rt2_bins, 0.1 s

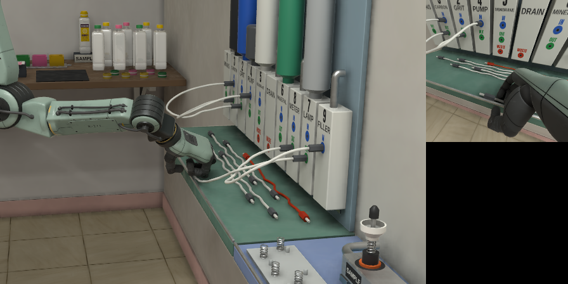R 588 -77 1, 2 51 -86, 100 -4 0, 13, tips 22 34 128, 23 78 131, 8 53 89, -13 48 80. Camera 163 -1747 552, 27 93 -26, 96 -28 2

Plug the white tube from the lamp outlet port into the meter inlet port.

0 129 128 127 128 128 128 238 128 130 128 128 126 128 128 128 128 128 128 128
